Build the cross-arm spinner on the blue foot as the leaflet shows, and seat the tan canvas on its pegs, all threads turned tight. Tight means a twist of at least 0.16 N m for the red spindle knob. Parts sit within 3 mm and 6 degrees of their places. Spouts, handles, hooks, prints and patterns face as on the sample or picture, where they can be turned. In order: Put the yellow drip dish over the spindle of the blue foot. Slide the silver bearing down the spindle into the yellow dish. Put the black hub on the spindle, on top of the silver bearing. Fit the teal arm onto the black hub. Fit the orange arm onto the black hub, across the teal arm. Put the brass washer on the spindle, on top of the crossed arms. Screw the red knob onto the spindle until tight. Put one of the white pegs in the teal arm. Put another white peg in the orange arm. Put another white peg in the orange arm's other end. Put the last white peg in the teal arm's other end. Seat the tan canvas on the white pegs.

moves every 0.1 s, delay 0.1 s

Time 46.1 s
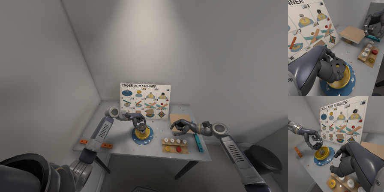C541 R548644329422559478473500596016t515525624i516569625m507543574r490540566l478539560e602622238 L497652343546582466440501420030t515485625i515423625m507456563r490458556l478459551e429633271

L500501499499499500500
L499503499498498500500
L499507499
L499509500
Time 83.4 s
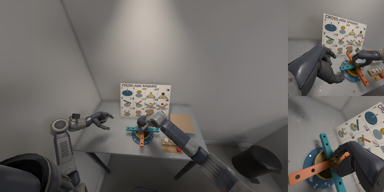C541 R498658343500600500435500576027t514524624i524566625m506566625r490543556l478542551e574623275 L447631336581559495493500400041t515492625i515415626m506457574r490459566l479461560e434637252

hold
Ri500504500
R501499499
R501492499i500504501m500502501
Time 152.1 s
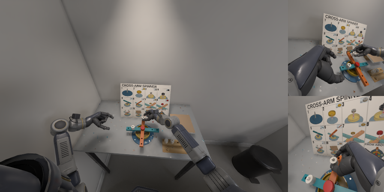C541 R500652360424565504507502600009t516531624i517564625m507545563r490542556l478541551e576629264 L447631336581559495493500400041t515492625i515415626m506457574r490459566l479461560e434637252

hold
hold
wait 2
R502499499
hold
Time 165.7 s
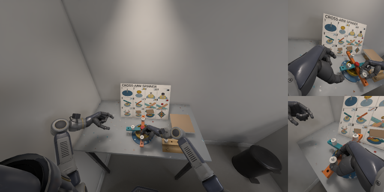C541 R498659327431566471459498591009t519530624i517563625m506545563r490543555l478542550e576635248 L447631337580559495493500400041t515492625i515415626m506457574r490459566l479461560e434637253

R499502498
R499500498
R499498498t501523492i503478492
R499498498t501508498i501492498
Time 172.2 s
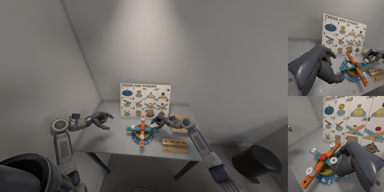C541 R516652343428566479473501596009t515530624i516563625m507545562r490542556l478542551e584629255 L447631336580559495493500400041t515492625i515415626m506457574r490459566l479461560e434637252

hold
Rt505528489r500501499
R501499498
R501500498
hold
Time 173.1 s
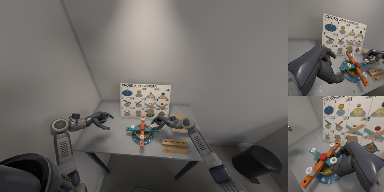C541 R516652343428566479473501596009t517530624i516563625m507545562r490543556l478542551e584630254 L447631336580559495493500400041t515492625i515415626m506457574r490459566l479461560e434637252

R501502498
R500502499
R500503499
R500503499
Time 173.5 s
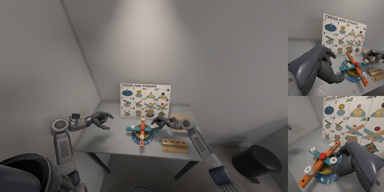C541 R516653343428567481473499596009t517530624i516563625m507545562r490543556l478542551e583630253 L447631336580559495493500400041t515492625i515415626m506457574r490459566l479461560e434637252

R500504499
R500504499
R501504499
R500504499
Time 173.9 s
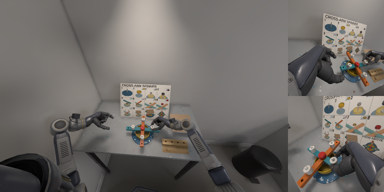C541 R516655343428567481473499596009t518530624i516563625m507545562r490543556l478542551e583631253 L447631336580559495493500400041t515492625i515415626m506457574r490459566l479461560e434637252

hold
hold
Rt501528489
hold
R501501498500500500500
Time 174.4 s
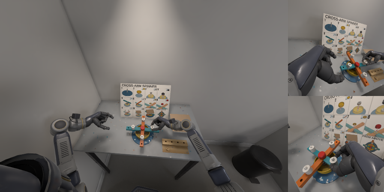C541 R516656343428567481473499596009t518530624i516563625m507545562r490543556l478542551e582631253 L447631336580559495493500400041t515492625i515415626m506457574r490459566l479461560e434637252

R501504497500501500500
R501508497
R502510497500501500500e500500497
R502512497
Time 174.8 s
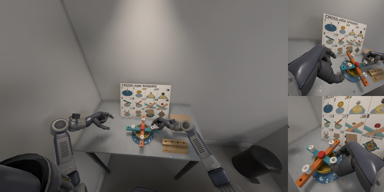C541 R517657342428567482474499597009t518530624i516563625m507545562r490543556l478542551e582631252 L447631336581559495493500400041t515492625i515415626m506457574r490459566l479461560e434637252

R501512497
R501511498
R501512498t499528489
hold
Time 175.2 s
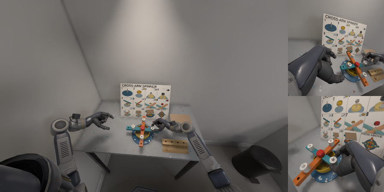C541 R517659343427566483475497597009t520530624i517563625m507545562r490543556l478542551e582632252 L447631337581559495493500400041t515492625i515415626m506457574r490459566l479461560e434638253

hold
hold
R500506498
R499502498
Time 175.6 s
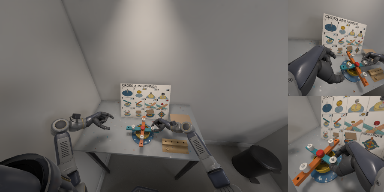C541 R517659343427566483475498597009t520530624i517563625m507545562r490543556l478542551e582632252 L447631337581559495493500400041t515492625i515415626m506457574r490459566l479461560e434637253

R499500498
R499498498t500522492i503478491
R499498498t501508498i501492498
Rt501499500i500501500
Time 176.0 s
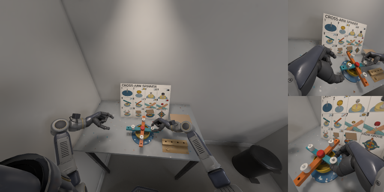C541 R517658342428567482475499597010t518529624i518563625m507545562r490543556l478542551e582631251 L447631336580559495493500400041t515492625i515415626m506457574r490459566l479461560e434637252

R500498498t501498500i499502500
Rt501497500i500503500
hold
Rt500498500
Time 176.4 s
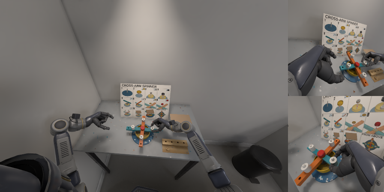C541 R517658342428567482475499597015t519526624i517567625m507545562r490543556l478542551e582631251 L447631336580559495493500400041t515492625i515415626m506457574r490459566l479461560e434637252

R501498500t498499500i499501500m500499504r500500503l500499503
R503490500t497499500i499502500m500498507r500499503
R506482499499501499500i499501500m500499508r500498507l501498506
R512483497497506496500t498500501i499501500m499500506r500499504l501499503
R517489496495511493500m499500505l500500503
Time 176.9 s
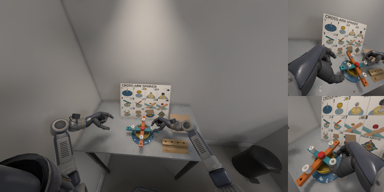C541 R519653342428568483477500597016t517525624i516568625m507543570r490541561l478540556e584631251 L447631336581559495493500400041t515492625i515415626m506457574r490459566l479461560e434637252

R520494495492513492500t499500500m500500502r500500502l500500502
R520497495491514492500m500500502e506499496
R519498495490514493500r500500502e506498498
R519498495490514494500r500500502l501500501e504498500
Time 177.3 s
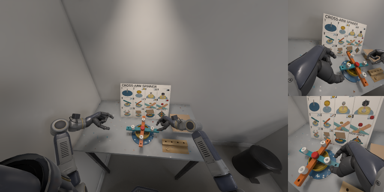C541 R527651341434574488498514599016t516525624i515569625m506543573r490541564l478540558e585631248 L447631336581559495493500400041t515492625i515415626m506457574r490459566l479461560e434637252

R519498495489514495500
R518498495488514496500
R518499495488515497500r500499501l500499501
R518499496488515497500
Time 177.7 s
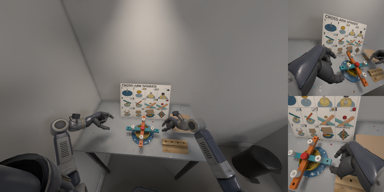C541 R536650339437577490521530593016t515525624i515569625m506543574r490541565l479540559e587630249 L447631336580559495493500400041t515492625i515415626m506457574r490459566l479461560e434637252

R518499496488514499500
R518499495488514500500
R518500495489514501500
R518500496489514502500
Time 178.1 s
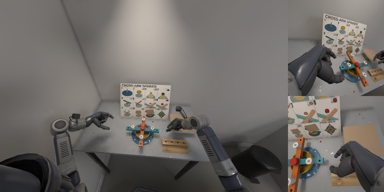C541 R544650337435576490541545579016t515525624i515569625m506543574r490540566l478539560e588629251 L447631336580559495493500400041t515492625i515415626m506457574r490459566l479461560e434637252

R518500496489515503500
R517500495489515504500e506496503
R517501495489515505500
R518502496490514506500
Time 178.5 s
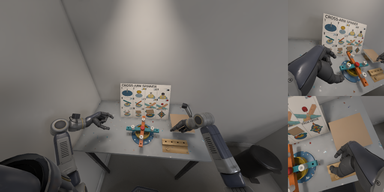C541 R551650336429570494554560559016t515525624i515569625m506543574r490540566l478539560e590628252 L447631336581559495493500400041t515492625i515415626m506457574r490459566l479461560e434637252

R517503495491514507500
R517503495491515507500
R516504495491515507500
R516505495492515508500
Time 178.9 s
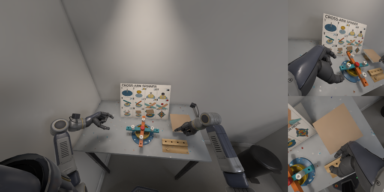C541 R559651335422562501558573536016t515525624i515569625m506543574r490540566l478539560e589628250 L447631336580559495493500400041t515492625i515415626m506457574r490459566l479461560e434637252

R516506494493515508500
R516505495494515509500
R515506495495515509500
R515507494495515509500
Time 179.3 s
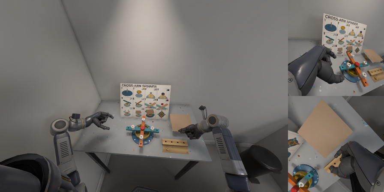C541 R566653333416552514553583515016t515525624i515569625m506543574r490540566l478539560e587630247 L447631336580559495493500400041t515492625i515415626m506457574r490459566l479461560e434637252

R515507494496515510500
R515508494497515510500
R514508494497516510500e494505489
R514508495498516511500
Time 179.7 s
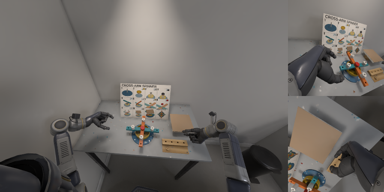C541 R572657332414540532542591498016t515525624i515569625m506543574r490540566l478539560e583633242 L447631336580559495493500400041t515492625i515415626m506457574r490459566l479461560e434637252

R514508495499515510500
R513508494499515510500
R511508495500514509500
R510507496500512508500
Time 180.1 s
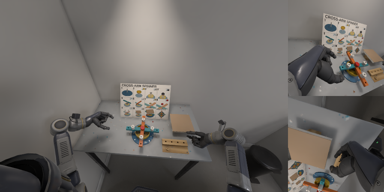C541 R578660331418527551525596488016t515525624i515569625m506543574r490540566l478539560e578635238 L447631336580559495493500400041t515492625i515415626m506457574r490459566l479461560e434637252

R507505496500509506500
R504503497501506503500
hold
R500500499
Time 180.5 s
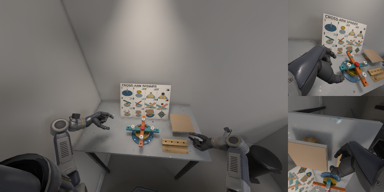C541 R581662330423521561516598486016t515525624i515569625m506543574r490540566l478539560e575636236 L447631336580559495493500400041t515492625i515415626m506457574r490459566l479461560e434637252

R500499499500500500500
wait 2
R500500499
R498502503
R494506510
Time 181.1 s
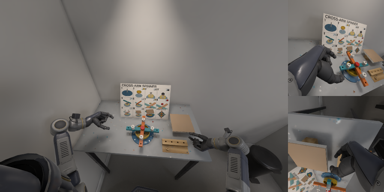C541 R581662330423521561516598486016t515525624i515569625m506543574r490540566l478539560e575636236 L447631336580559495493500400041t515492625i515415626m506457574r490459566l479461560e434637252

R490508517
R487507521
R487504520
R490501515
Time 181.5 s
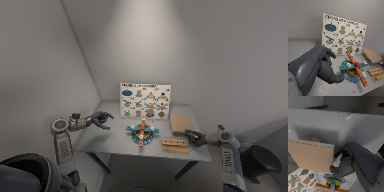C541 R576665339423521561516598486016t515525624i515569625m506543574r490540566l478539560e578635240 L447631336580559495493500400041t515492625i515415626m506457574r490459566l479461560e434637252

R494500509t500504500i500495500
hold
R499500500t500504500i500494500
Rt499504500i500494500
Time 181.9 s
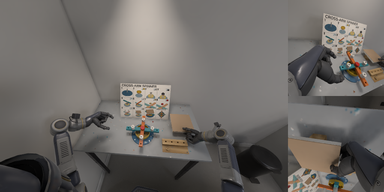C541 R574665342423521561516598486010t516528624i515564626m506543574r490540566l478539560e579635242 L447631336580559495493500400041t515492625i515415626m506457574r490459566l479461560e434637252

Ri500494500
Rt500503500i501494500
Rt500504500i500499499
Rt501504499i501495498
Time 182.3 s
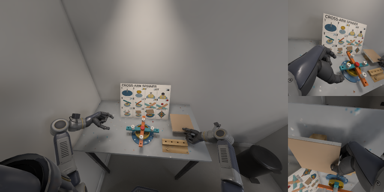C541 R574666342423521561516598486006t515531624i516559626m506543574r490540566l478539560e578635242 L447631336580559495493500400041t515492625i515415626m506457574r490459566l479461560e434637252

Rt501511497i502487496m500500498r500501498l501501498
Rt501517494i503480493m500500497r500500497
Rt501518493i503480492m500500497r500500497l501500497
Rt502520493i504480492m500500497r500500497l501500497
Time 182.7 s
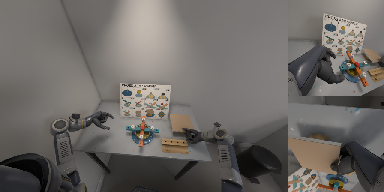C541 R574666342423521561516598486003t515533624i516557625m506543572r490540564l479539558e578635242 L447631336580559495493500400041t515492625i515415626m506457574r490459566l479461560e434637252

Rm500500497r500500497
Rt501518494m500500497r500500497l500500498
Rm500500497r500500497l500500498
Rt504518493m500500497l500500498
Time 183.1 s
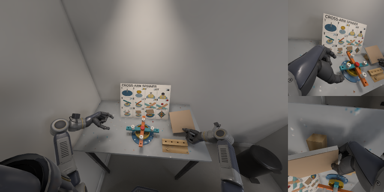C541 R574666342423521561516598486000t513535623i526554625m506544568r490540560l479539554e578635242 L447631336580559495493500400041t515492625i515415626m506457574r490459566l479461560e434637252

Rt506518493i494482491m500500497r500501497l500501498
Rt507517494i494481491m500500497l500501498
R500498499t508517494m500501498
R500492499503500500500i498481491m500501498r500501499l500501499
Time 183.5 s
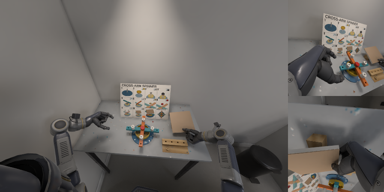C541 R574665342423521561516598486002t517533624i519556626m506544564r490541557l478540552e578635242 L447631336580559495493500400041t515492625i515415626m506457574r490459566l479461560e434637252

R499486498505500500500i501482492m500501499l500501499
R496480492505499499500
R494475484505498499500t500520493i498481491r499501499
R489471474503497500500
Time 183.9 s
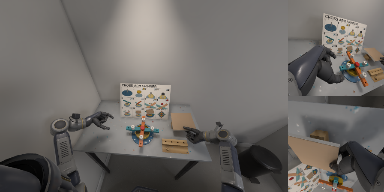C541 R573657339423517561517598493003t520533624i521555625m506545563r490542556l478541551e575636239 L447631336580559495493500400041t515492625i515415626m506457574r490459566l479461560e434637252

R483468468502495500500
R473471468502491500500i502484494r500501500
R464477472501487501500e489502491
R456484479501484501500t497520493
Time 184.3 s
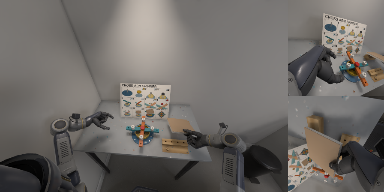C541 R561645325416516551517598497002t522534624i516557626m506545563r490543556l478541551e568638234 L447631336581559495493500400041t515492625i515415626m506457574r490459566l479461560e434637252

R452490484502483501500t496518493i503482492
R449495488502482501500
R449498491502481501500
R449500495502481501500t495517493i504481492
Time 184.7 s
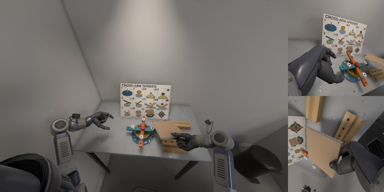C541 R539642319405514527516599504002t522534624i516557625m506545563r490543556l478541551e565639233 L447631336580559495493500400041t515492625i515415626m506457574r490459566l479461560e434637252

R450502500502482501500
R453504507502483501500e521494522
R458505514502485501500e525491531
R466507521502488501500
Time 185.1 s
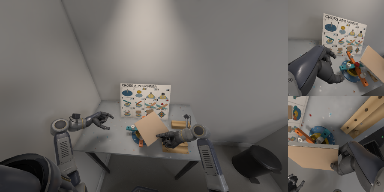C541 R520644320401513505513599510001t516534624i523556626m506545563r490543556l478541551e571637239 L447631336580559495493500400041t515492625i515415626m506457574r490459566l479461560e434637252

R475508526501491501500t503518494i497481492
R485506523501494501500
R494504517t506518494i497481491
R499502509501500500500
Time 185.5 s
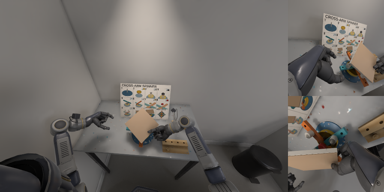C541 R509647330401512492511599513002t514534624i521555626m506545563r490543556l478541551e578631256 L447631336580559495493500400041t515492625i515415626m506457574r490459566l479461560e434637252

hold
Ri503484493
R501499499
hold
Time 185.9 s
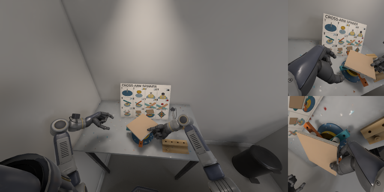C541 R509647331401512492511599513002t519533624i516556625m506545563r490543556l478541551e578631257 L447631336581559495493500400041t515492625i515415626m506457574r490459566l479461560e434637252

Rt500520493i503483493
R501500499501500501500
R501501498503501503500
R501502497505503505500
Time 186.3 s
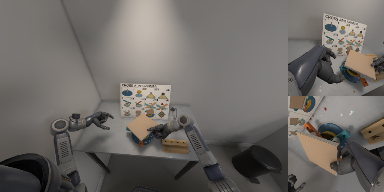C541 R510648331401510493509598515002t519533624i516556625m506545563r490543556l478541551e578632255 L447631336581559495493500400041t515492625i515415626m506457574r490459566l479461560e434637252

R501503497506503507500
R501504497506502506500t499519493
R501506498506502505500
R501508499504502503500
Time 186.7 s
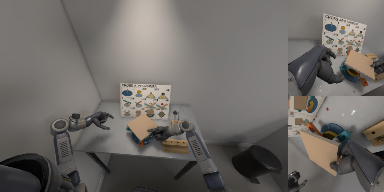C541 R510649330400502497501597523002t519533624i516556625m506545563r490543556l478541551e574635248 L447631336580559495493500400041t515492625i515415626m506457574r490459566l479461560e434637252

R501510499
R500510499t497519493
R500509499
R500506498
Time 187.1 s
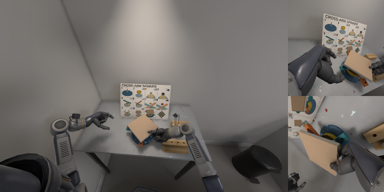C541 R510654330400501498501597524002t518533624i516556625m506545563r490543556l478541551e573636247 L447631336580559495493500400041t515492625i515415626m506457574r490459566l479461560e434637252

hold
hold
hold
R501500500500498500500
Rt498514495i502486495
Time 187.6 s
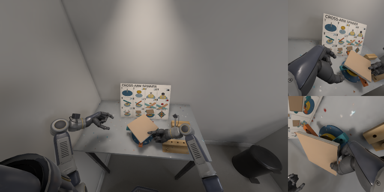C541 R510655330400501498501597524002t518533624i516556625m506545563r490543556l478541551e573635247 L447631336581559495493500400041t515492625i515415626m506457574r490459566l479461560e434637252

R501499500t499505499i501495499
R501498499500499501500t500499500i500501500
Rt500498500i500502500
R500499499t500498499i500503499
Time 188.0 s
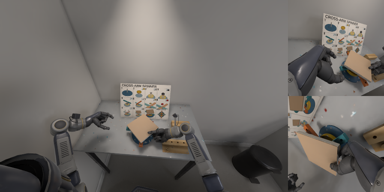C541 R510654330400501495500597524005t518531625i516558626m506545563r490543556l478541551e573635248 L447631336581559495493500400041t515492625i515415626m506457574r490459566l479461560e434637252

Rt500497499i500503499
Rt498492500i499510500m500498503r500499502l500500503
R501500499t498494500m500499507r500498506l500499503
R507500496t498498500i499506500m500500505r500499504l501498506
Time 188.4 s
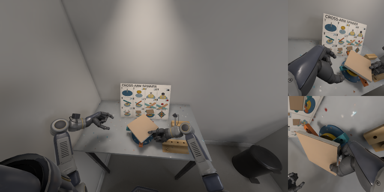C541 R510654330400501495500597524014t517525624i515566625m506544565r490542558l478541553e573635248 L447631336581559495493500400041t515492625i515415626m506457574r490459566l479461560e434637252

R514499493i500501500m500500503
R519498492501499498500m500500502r500500502l500500503
R521498492502497496500t499497500i500503500m500500502l500500502
R517497496504493493500t499488500i500511500m500500502r500500502e512495505
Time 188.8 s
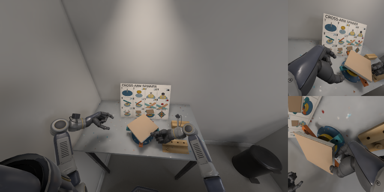C541 R516654328400503494501597525016t516525624i515569625m506543570r490541562l478540558e573636245 L447631336581559495493500400041t515492625i515415626m506457574r490459566l479461560e434637252

R512495500507490490500t500484500i500515500m500500502r500500502e517492514
R509495501508488489500t500488500m500500504r500500502l501500501
R508495501509488489500
R508494501510489489500r500499501
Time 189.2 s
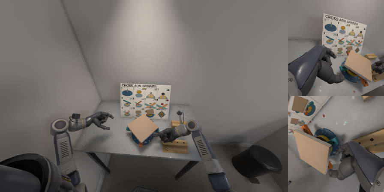C541 R522653328404519480511593536039t515510624i515584625m506543573r490541564l479539559e580632251 L447631336581559495493500400041t515492625i515415626m506457574r490459566l479461560e434637252

R508494501510489490500r500499501
R508494501511489491500
R508494501512489491500r500500501
R509494500512490492500
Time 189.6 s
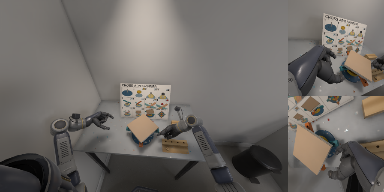C541 R526651328412537469517583553040t515509624i515584625m506543574r490540565l479539559e584630255 L447631336580559495493500400041t515492625i515415626m506457574r490459566l479461560e434637252

R509495500513490493500
R509495500514490494500
R509494500514490495500
R509494500514490497500
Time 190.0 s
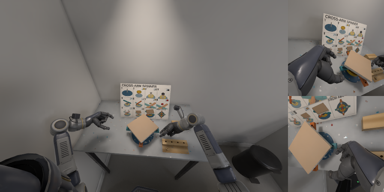C541 R530650328422553466515569571040t515509624i515584625m506543574r490540566l479539559e585629254 L447631336581559495493500400041t515492625i515415626m506457574r490459566l479461560e434637252

R510495500515490497500e505500492
R510495499515491498500
R511495499515491500500
R511495499516491501500
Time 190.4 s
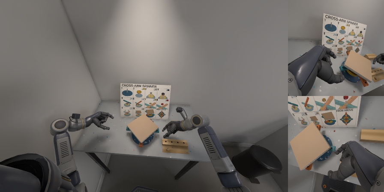C541 R534648329429562467507553585040t515509624i515584625m506543574r490540566l479539559e587629251 L447631336580559495493500400041t515492625i515415626m506457574r490459566l479461560e434637252

R511495500516491502500
R512495500515491504500
R513495499515491505500
R513495499514491507500
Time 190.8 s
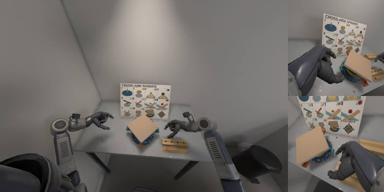C541 R540646329431567473491529595040t515509624i515584625m506543574r490540566l479539559e585632244 L447631336581559495493500400041t515492625i515415626m506457574r490459566l479461560e434637252

R513496500513492508500
R513496500512493509500
R511496500510494508500
R508497499507495506500
